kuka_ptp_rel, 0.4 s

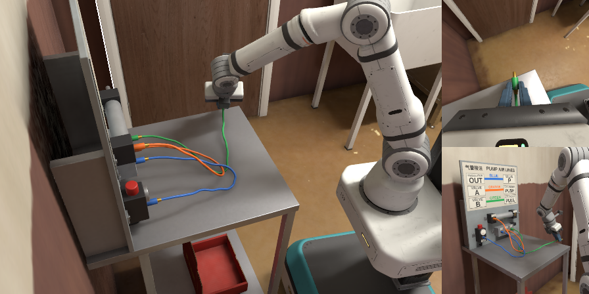R joints 28 23 106 -39 48 96, 483 -347 40, -9 -48 -87, -99 16 1, 14. Torso joints 336. Camera 696 663 840, -15 -71 -69, -98 19 1

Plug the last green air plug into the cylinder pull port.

PTP_REL {A1 -1.93, A2 -3.01, A3 -2.90, A4 5.90, A5 -5.45, A6 -25.27}
GRIP(0.3)
